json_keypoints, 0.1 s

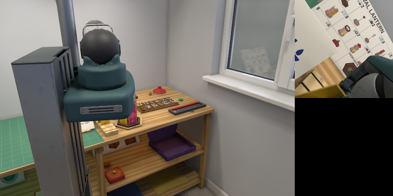R -33 698 170, 21 10 -97, -41 91 0, 0, tips 15 39 124, 21 53 125, 5 54 125. Base. Camera 122 -686 729, 10 93 -37, 99 -11 -1
{"arm": {"points": [-57.8, 686.2, 286.8, -28.4, 689.0, 170.0, -36.7, 707.2, 170.1], "thumb": [15.3, 39.5, 123.6], "index": [21.0, 53.3, 125.2], "middle": [4.6, 53.8, 125.1]}, "base": [0.0, 0.0, 0.000]}

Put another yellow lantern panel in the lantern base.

{"arm": {"points": [-57.9, 686.8, 298.5, -28.5, 689.2, 181.8, -36.7, 707.4, 181.8], "thumb": [17.0, 52.3, 119.1], "index": [20.2, 43.5, 121.3], "middle": [4.8, 49.0, 123.1]}}
